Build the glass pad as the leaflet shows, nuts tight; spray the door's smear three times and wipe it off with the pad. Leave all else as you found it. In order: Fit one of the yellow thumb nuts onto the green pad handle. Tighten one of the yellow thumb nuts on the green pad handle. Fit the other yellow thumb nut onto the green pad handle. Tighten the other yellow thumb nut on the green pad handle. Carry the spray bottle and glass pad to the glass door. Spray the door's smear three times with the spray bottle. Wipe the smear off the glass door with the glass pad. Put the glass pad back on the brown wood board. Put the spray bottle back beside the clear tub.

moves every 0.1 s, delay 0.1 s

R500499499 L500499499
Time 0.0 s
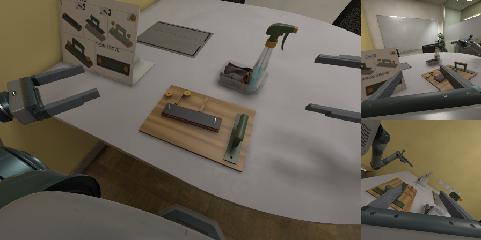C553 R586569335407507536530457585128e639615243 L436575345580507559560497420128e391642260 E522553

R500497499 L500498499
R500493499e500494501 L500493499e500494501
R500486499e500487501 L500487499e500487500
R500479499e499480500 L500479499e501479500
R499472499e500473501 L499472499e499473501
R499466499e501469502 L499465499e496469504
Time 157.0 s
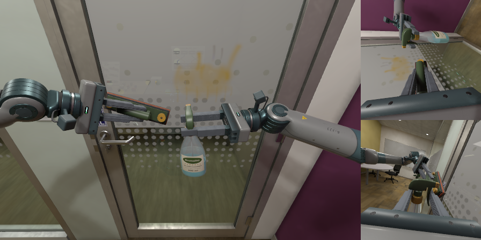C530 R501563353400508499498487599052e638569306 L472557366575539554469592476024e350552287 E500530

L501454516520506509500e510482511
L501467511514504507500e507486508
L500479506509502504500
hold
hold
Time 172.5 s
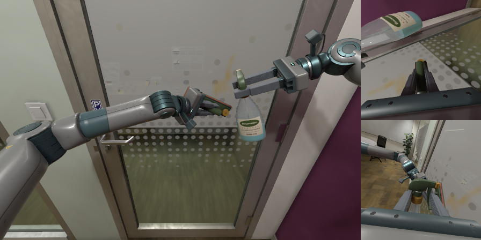C530 R543544376411540522516484597052e647546295 L538572404573535559458591499024e409566334 E500530

L532424503
L532424503
L532424503
L532424503
L532424503
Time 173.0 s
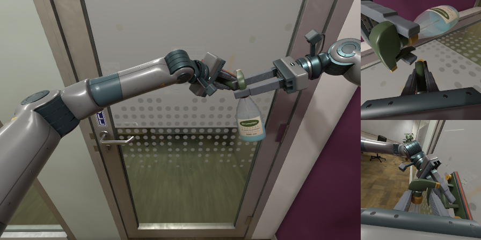C530 R543544376411540522516484597052e647546295 L551544404573535558458591499024e422546337 E500530

L532425503
L530428503
L527435503
L516457503
L503485503
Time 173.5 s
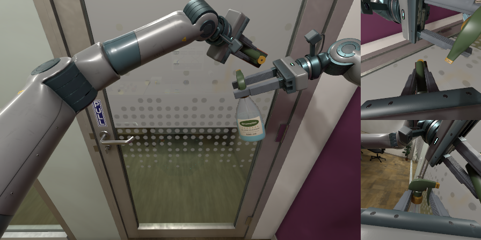C530 R543544376411540522517484597052e647546295 L563518404574535558457590499024e438528335 E500530

L488517503
L476542503
L467561503
L463570503
L463573503
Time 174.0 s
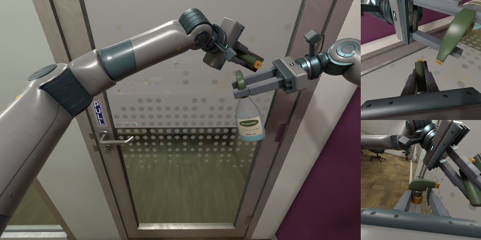C530 R543544376411540522516484597052e647546295 L558527404574534558458591500024e435531336 E500530

L463575503
L463575503e460550500
L463575503e463550498
L462575503e463549495
L463575503
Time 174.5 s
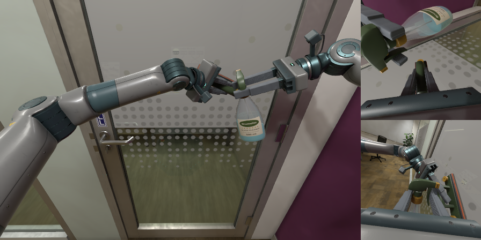C530 R543544376411540522516484597052e647546295 L546555404574534558458591500024e419549337 E500530

L463576503
L463574502
L466568496
L468561487
L474548471497499498500
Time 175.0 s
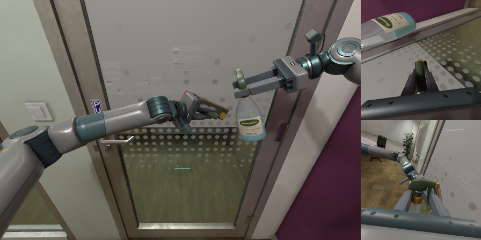C530 R543544376411540522517484597052e647546294 L533582403574535558458591500024e406568333 E500530

L477536455492497495500
L472533447481494490500e469538477
L464537448470490485500e462538471
R499498498 L454545452460487479500
L448551456453484476500
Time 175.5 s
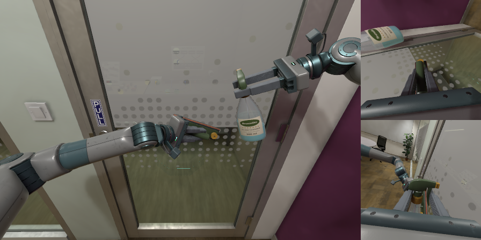C530 R543544375411540522517484597052e647546294 L522598388573538556469592478024e394585325 E500530

L444555458450481475500
L442556459448479476500e454534451
L442557458447478477500e455528449
L442556458447477478500e456522448
L444554459448476480500e460517449
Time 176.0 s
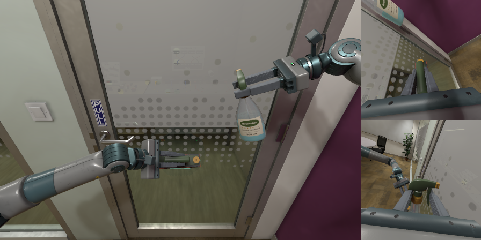C530 R543544375411540522516484597052e648546294 L501619372574549546509561421024e377600307 E500530

L447551462451476483500e464512452
L456542469460480486500
L467531476470484490500
L480519485482490494500
hold
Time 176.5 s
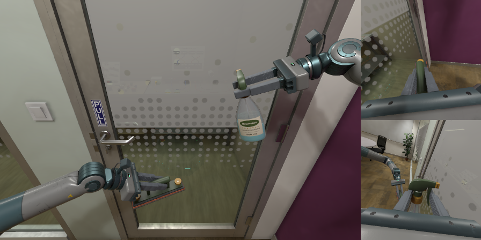C530 R543544376411540522516484597052e648546294 L484637360574556536540506409024e364605290 E500530

hold
hold
hold
hold
hold
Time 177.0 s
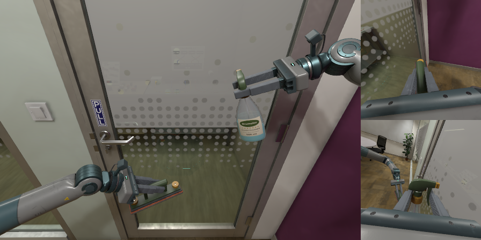C530 R543544376411540522516484597052e648546294 L482638359574557535543501410024e362605287 E500530

hold
L499498499
hold
hold
hold
L499498499499500500500 B500501501
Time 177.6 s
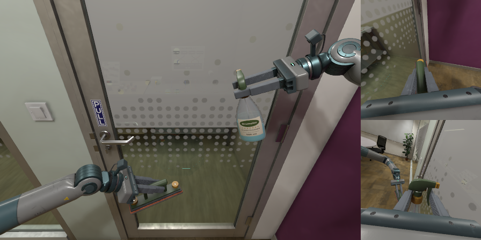C530 R543544376411540522516484597052e648546294 L482638359574557535543501410024e362605287 E500530

B499504502
B498509504
B497515507
B495520510
B494525512
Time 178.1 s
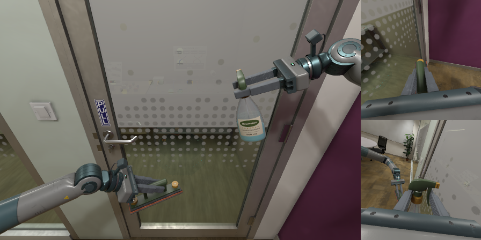C530 R543544375411540522517484597052e647546294 L482638359574558535543500410024e361605287 E500530

L498499498 B493530514
B492534516
B491538519
B490543521
B489547523
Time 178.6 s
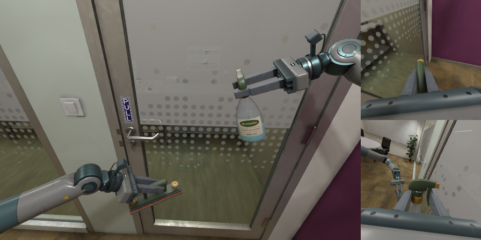C530 R543544375411540521516484597052e647546294 L482638359574558535543500410024e361605287 E500530

B487551525
B486555527
B486558528
B485561530
B484564532
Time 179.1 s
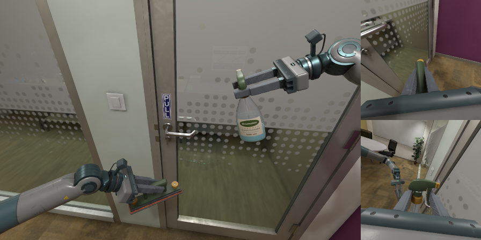C530 R543544375411540521516484597052e648546294 L482638359574558535543500410024e361605287 E500530

B483567533
B483569534
B482571535
B481573535
B481574536
